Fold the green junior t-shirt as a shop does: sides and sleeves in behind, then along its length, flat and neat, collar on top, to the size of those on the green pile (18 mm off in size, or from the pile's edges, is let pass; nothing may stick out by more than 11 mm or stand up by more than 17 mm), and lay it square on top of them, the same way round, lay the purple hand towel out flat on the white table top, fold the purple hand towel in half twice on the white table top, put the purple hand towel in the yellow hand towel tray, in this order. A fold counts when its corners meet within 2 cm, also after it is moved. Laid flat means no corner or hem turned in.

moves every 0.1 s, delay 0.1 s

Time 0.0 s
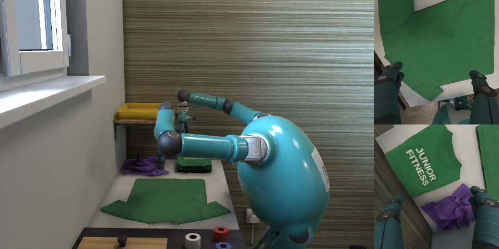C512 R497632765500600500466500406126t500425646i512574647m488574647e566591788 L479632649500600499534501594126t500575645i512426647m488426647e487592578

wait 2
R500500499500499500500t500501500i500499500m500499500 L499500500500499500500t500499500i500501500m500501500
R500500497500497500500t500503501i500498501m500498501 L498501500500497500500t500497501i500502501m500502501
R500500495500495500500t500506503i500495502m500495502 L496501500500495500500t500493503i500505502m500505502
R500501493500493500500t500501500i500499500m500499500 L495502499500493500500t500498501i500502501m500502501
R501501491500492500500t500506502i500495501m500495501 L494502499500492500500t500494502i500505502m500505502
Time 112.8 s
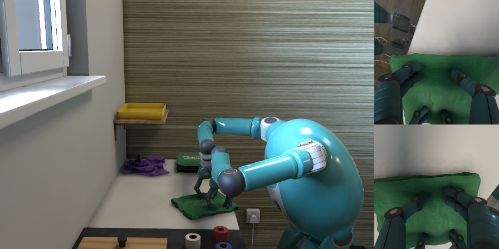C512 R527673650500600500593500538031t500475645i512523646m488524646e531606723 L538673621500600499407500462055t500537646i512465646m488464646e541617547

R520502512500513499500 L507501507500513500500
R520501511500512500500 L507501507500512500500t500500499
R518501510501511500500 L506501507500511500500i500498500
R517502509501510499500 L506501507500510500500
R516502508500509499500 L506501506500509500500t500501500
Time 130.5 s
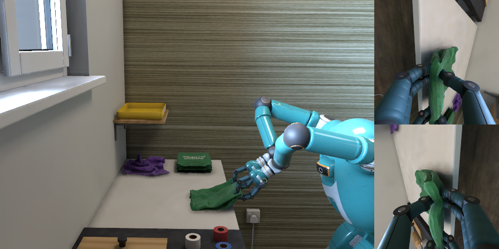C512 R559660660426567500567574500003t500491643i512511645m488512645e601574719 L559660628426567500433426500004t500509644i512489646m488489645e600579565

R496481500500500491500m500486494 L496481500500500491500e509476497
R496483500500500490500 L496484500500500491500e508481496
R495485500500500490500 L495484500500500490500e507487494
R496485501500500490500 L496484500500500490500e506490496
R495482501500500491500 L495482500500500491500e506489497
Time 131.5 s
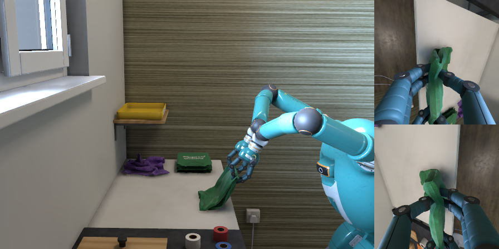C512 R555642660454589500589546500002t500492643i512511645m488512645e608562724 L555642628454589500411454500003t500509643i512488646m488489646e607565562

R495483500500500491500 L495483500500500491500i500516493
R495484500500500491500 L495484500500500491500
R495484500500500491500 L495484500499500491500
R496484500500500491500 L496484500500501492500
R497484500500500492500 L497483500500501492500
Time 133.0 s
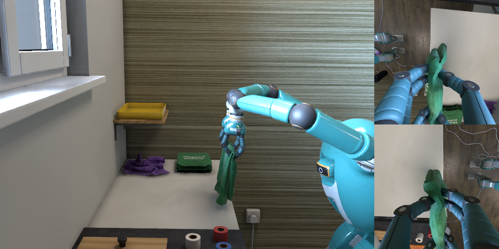C512 R551616660493600500600507500002t500493643i512511645m488512646e606561714 L550616628494600500400494500003t500508643i512488646m488489646e605564573

R499490500500500497500 L500490500500500497500
R500491500500500497500 L499491500500500497500
R500493500500500498500i500485494 L499493500
R499494500500500499500 L500495500499500499500
R500495501500500499500 L500495500
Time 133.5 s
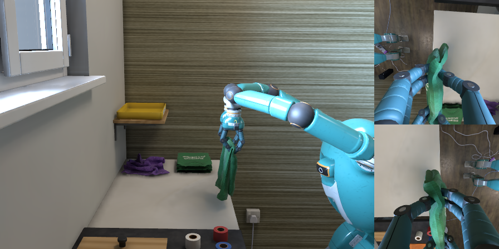C512 R550611660499600500600501500002t500493643i512511646m488512646e606561710 L550611628499600500400499500003t500508643i512488646m488489646e605563577

R500497500t500516492 L500497500500500499500
Rm500485494 L500498500
R500499500
hold
Ri500484493
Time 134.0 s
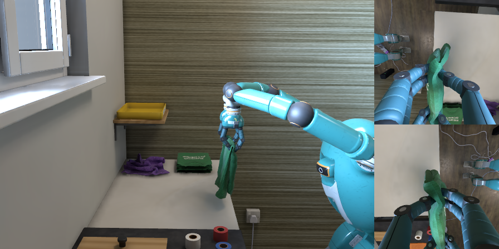C512 R550609660500600500600500500002t500493643i512511646m488512646e606561709 L550610628500600500400500500003t500508643i512488646m488489646e605563578

hold
hold
hold
hold
hold
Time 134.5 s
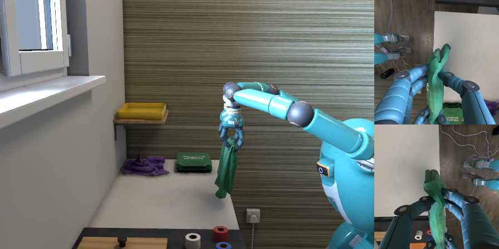C512 R550609660500600500600500500002t500493643i512511646m488512646e606561709 L550610628500600500400500500003t500508643i512488646m488489646e605563578

hold
hold
hold
hold
hold
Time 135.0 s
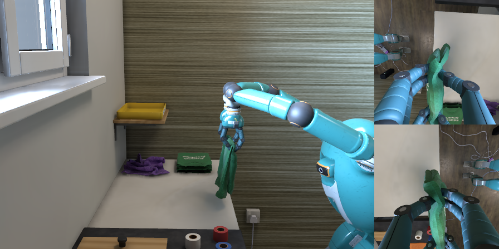C512 R550609660500600500600500500002t500493643i512511646m488512646e606561709 L550610628500600500400500500003t500508643i512488646m488489646e605563578

hold
R501501499500500499500 L501500499
R502501498 L502500497
R503500496500501500500 L503499495
R506500494500502500500 L505499494500501500500
R509500492500502500500 L507500492499502499500
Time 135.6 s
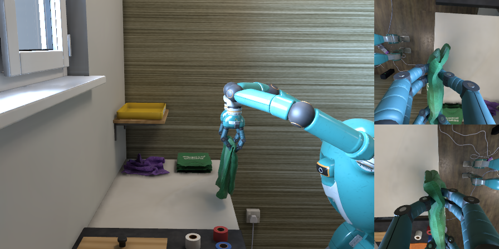C512 R551610659500600500600500499002t500493643i512511646m488512646e606561709 L551609627500600500400500500003t500508643i512488646m488489646e605563576

R510500490500502500500 L508500490499502499500
R512499488500503500500 L509500488500503500500
R515500486500503500500 L511500486500503500500
R517500483500504500500 L513500484500504500500e508494480
R518500482500504499500e505491493 L514499482499504500500
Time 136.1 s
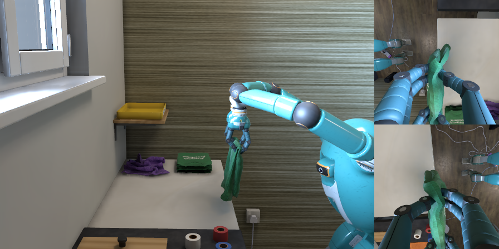C512 R558610652500600500600500494002t500493643i512511646m488512646e607559708 L556610621500600499400500506003t500508643i512488646m488489646e607561568

R520499480500504499500e505491492 L515500480499504500500
R521499479500505500500 L516500480500505500500
R521501479500505500500 L516500479499505499500
R521500479500505500500 L516499479499505500500
R522499479500505500500 L516500480499505500500
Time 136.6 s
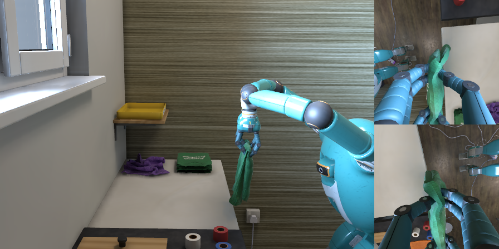C512 R570610640500600500599500484002t500493643i512511646m488512646e609554703 L566609609500600498401500515003t500508643i512488646m488489646e614559553

R522500479500504500500 L516500480499504500500
R521500479500504500500 L516500480499504500500
R521500478500505499500 L516500479500505499500
R521499478500505499500 L516500479500505499500
R521500479500505500500 L516500480499505500500
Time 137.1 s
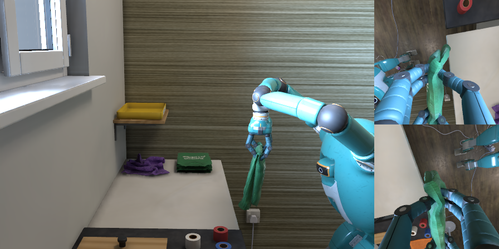C512 R581610629501600500597500476001t500493643i512511646m488512646e611552698 L574609599500600497403500523003t500508643i512488646m488489646e620560543

R521500479500505500500 L517499480499505500500
R521500479500504500500 L517499480499504500500
R521500479499504500500 L516500480499504500500
R521500479499505500500 L516500480499505500500
R521500478500505500500 L516500480499505500500
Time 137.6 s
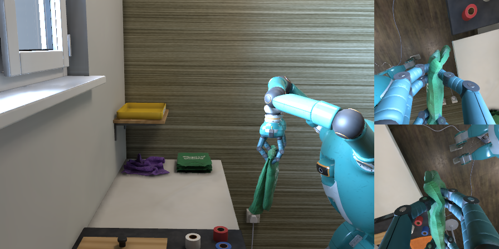C512 R593610618500600500595500468001t500493643i512511646m488512646e614549690 L583609588499600496405500532003t500508643i512488646m488489646e628561533

R521499478500505500500 L516500480499505500500
R521500478500505499500e503502483 L516500480500505500500
R521500478500504500500m500485493e502504483 L516500480500505500500
R521500479500504500500e501506483 L516500480499504500500
R521500479500505500500e502506482 L516500480499504500500
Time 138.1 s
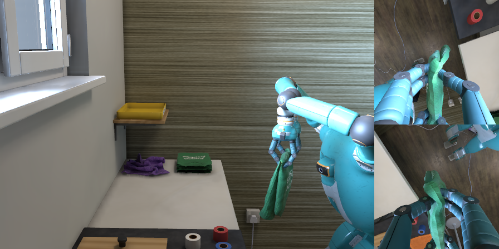C512 R604610606500600500592500460001t500493643i512511646m488512646e617548680 L592609577498600495408500540003t500508643i512488646m488489646e638565523

R520500479500505500500 L516500481499505500500
R519500480500504500500 L515500482499505500500
R517500483500504500500e505503484 L513500484499504500500
R515500484499504500500e501507486 L511500486500503500500
R513500487500503499500e502506488 L509500488500503500500
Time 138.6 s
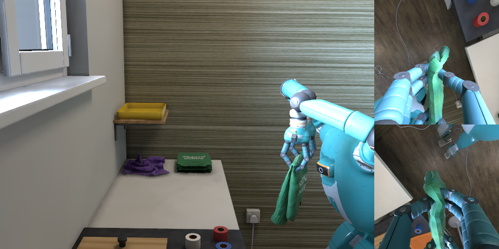C512 R615609595500600500588500452001t500493643i512511646m488512646e620550670 L600609567497600494412500547003t500508643i512488646m488489646e648569516

R511500489500502499500 L508500490
R509500491500502500500 L507500492499502500500
R507500493 L505500494
R504499495 L503500496
R502499498 L502500497500501500500
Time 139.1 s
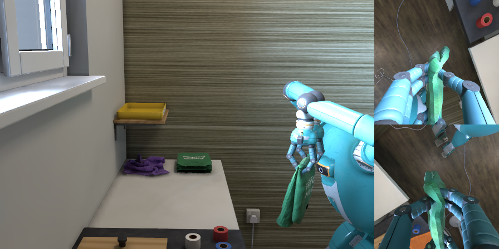C512 R620609590500600501586500449001t500493643i512511646m488512646e622552664 L604609563497600494414500550003t500508643i512488646m488489646e654571513

R501500499
R501500500500501500500
hold
hold
hold
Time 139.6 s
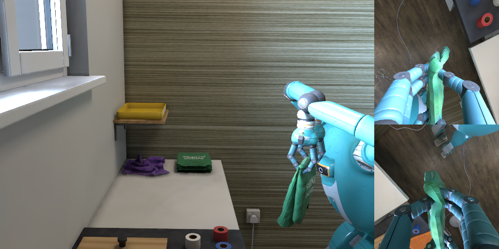C512 R620609589501600501586500449001t500493643i512511646m488512646e622552663 L604609562497600494414500551003t500508643i512488646m488489646e654571512

hold
R500500500
B503500495
B508501487
B514502477
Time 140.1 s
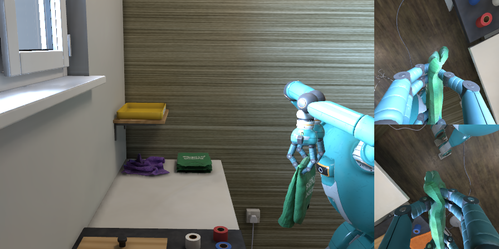C512 R619609590500600501585500448001t500493643i512511646m488512646e622552664 L603609563496600494415500552003t500508643i512488646m488489646e653571512

B520502469
B526503460
B531503452
B535503444
B539503437
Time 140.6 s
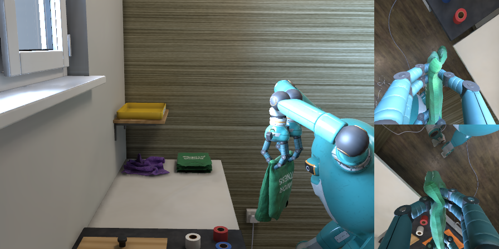C512 R599609601500600500577500436001t500493643i512511646m488512646e614552672 L579609576496600495423500564003t500508643i512488646m488489646e625571518

B542503432
B545503428
B548503424
B549503421
B550503419
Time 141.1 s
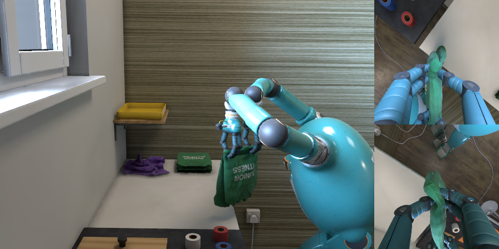C512 R563609632501600500554500416001t500493643i512511646m488511646e598552697 L537610614494600496445500584003t500508643i512488646m488489646e560571548

B551503418
B550504421
B549504422
B546503425
B544503429
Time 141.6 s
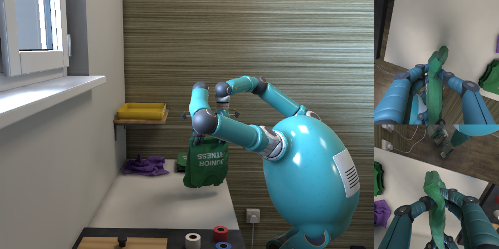C512 R540609668501600500529500404001t500493643i512511646m488511646e592552719 L511610658494600498470500595003t500508643i512488646m488489646e519571583

B541503434
B538503439
B534503446
B529503453
B523502462
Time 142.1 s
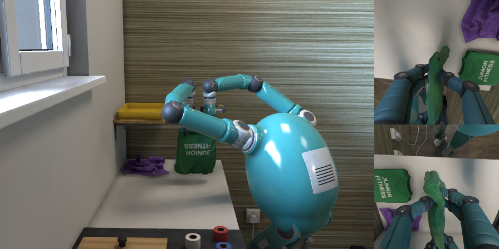C512 R530609703501600500506500400001t500493643i512511646m488511646e592552741 L498610701493600499493500600003t500508643i512488646m488489646e488571627

B518502471
B513501479
B507501488
hold
hold
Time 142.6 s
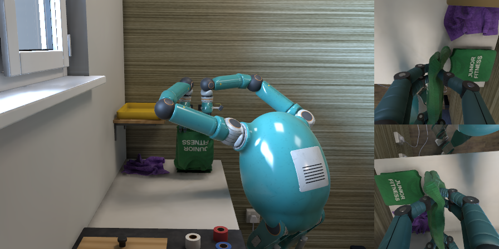C512 R528609716501600499498500400001t500493643i512511646m488511646e594552751 L497610717493600500502500600003t500508643i512488646m488489646e478571648

hold
hold
hold
hold
hold
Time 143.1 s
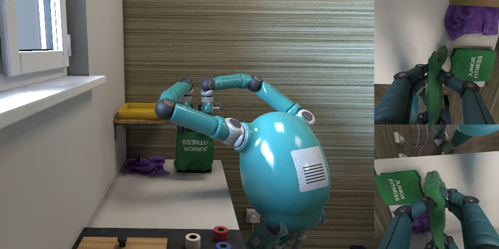C512 R528609716501600500498500400001t500493643i512511646m488511646e594552750 L497609716493600500502500600003t500508643i512488646m488489646e478571647

hold
hold
hold
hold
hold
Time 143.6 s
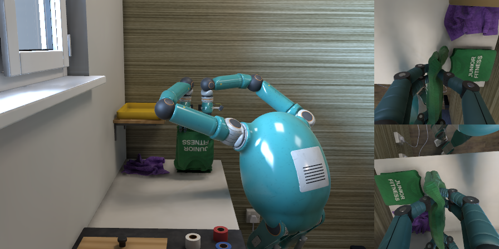C512 R528609716501600500498500400001t500493643i512511646m488511646e594552750 L497609716493600500502500600003t500508643i512488646m488489646e478571648

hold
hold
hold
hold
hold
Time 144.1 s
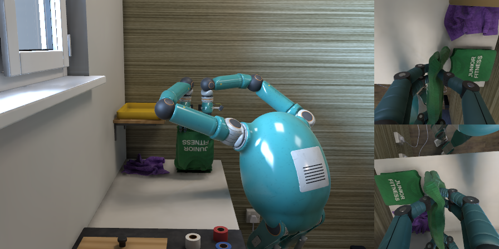C512 R528609716501600500498500400001t500493643i512511646m488511646e594552750 L497609716493600500502500600003t500508643i512488646m488489646e478571648

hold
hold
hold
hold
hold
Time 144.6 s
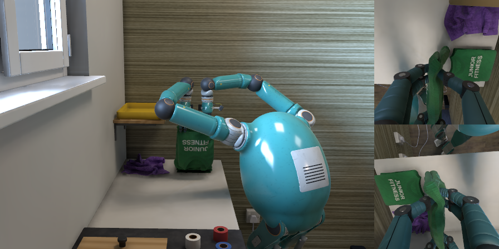C512 R528609716501600500498500400001t500493643i512511646m488511646e594552750 L497609716493600500502500600003t500508643i512488646m488489646e478571648

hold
L500500501
R501501500500500501500 L500501502
R501502502 L500502503
R500503504500499500500 L500503503
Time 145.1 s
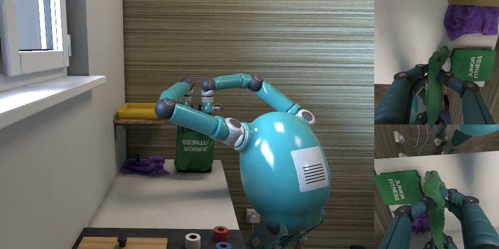C512 R528610716500600500498500400001t500493643i512511646m488511646e594552751 L497610716493600500502500600003t500508643i512488646m488489646e478571648

R500504505 L500504504
R500505506 L500505506
R501505507 L500505507
R501506508 L500506508500499500500
R501507510 L500507509
